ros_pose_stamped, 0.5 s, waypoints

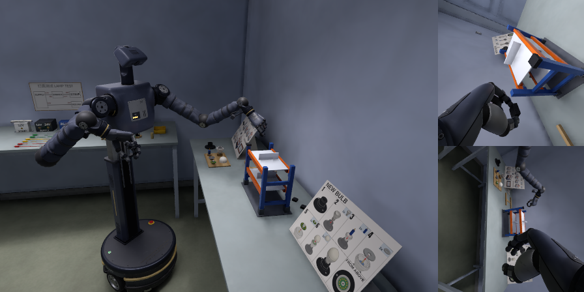R 469 -348 382, 58 1 -82, 3 100 3, 24, tips 15 28 124, 24 67 126, 6 66 126, -10 40 66, -21 39 60. L 701 443 311, 34 44 -83, -79 61 0, 10, tips 15 -30 124, 15 -66 125, 7 -44 63, -10 -43 56, -22 -42 51. Base. Camera 1306 -990 855, -50 78 -38, 84 55 3
right_pose: {position: {x: 0.4688, y: -0.3481, z: 0.3824}, orientation: {x: 0.016, y: 0.953, z: 0.009, w: 0.303}}
right_gripper: {position: 0.0239}
right_thumb: {thumb_x: 0.0148, thumb_y: 0.0275, thumb_z: 0.1244}
right_index: {index_x: 0.0239, index_y: 0.0665, index_z: 0.1258}
right_middle: {middle_x: 0.0063, middle_y: 0.0662, middle_z: 0.1255}
right_ring: {ring_x: -0.0096, ring_y: 0.0403, ring_z: 0.0656}
right_little: {little_x: -0.0209, little_y: 0.0394, little_z: 0.0597}
left_pose: {position: {x: 0.7007, y: 0.4432, z: 0.3108}, orientation: {x: -0.422, y: 0.859, z: 0.130, w: 0.260}}
left_gripper: {position: 0.0099}
left_thumb: {thumb_x: 0.0150, thumb_y: -0.0303, thumb_z: 0.1239}
left_index: {index_x: 0.0153, index_y: -0.0658, index_z: 0.1249}
left_middle: {middle_x: 0.0065, middle_y: -0.0445, middle_z: 0.0629}
left_ring: {ring_x: -0.0104, ring_y: -0.0431, ring_z: 0.0559}
left_little: {little_x: -0.0220, little_y: -0.0418, little_z: 0.0512}
base: {forward: 0.0000, left: 0.0000, turn_left: 0.000}

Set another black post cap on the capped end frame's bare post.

right_pose: {position: {x: 0.4687, y: -0.3482, z: 0.3824}, orientation: {x: 0.016, y: 0.953, z: 0.009, w: 0.303}}
right_gripper: {position: 0.0238}
right_thumb: {thumb_x: 0.0148, thumb_y: 0.0272, thumb_z: 0.1246}
right_middle: {middle_x: 0.0062, middle_y: 0.0657, middle_z: 0.1255}
right_little: {little_x: -0.0212, little_y: 0.0394, little_z: 0.0594}
left_pose: {position: {x: 0.7744, y: 0.4164, z: 0.3141}, orientation: {x: -0.351, y: 0.887, z: 0.113, w: 0.277}}
left_gripper: {position: 0.0000}
left_thumb: {thumb_x: 0.0170, thumb_y: -0.0457, thumb_z: 0.1191}
left_index: {index_x: 0.0175, index_y: -0.0509, index_z: 0.1204}
left_middle: {middle_x: 0.0065, middle_y: -0.0445, middle_z: 0.0628}
left_ring: {ring_x: -0.0106, ring_y: -0.0434, ring_z: 0.0556}
left_little: {little_x: -0.0214, little_y: -0.0410, little_z: 0.0509}
base: {forward: 0.0001, left: 0.0000, turn_left: 0.000}
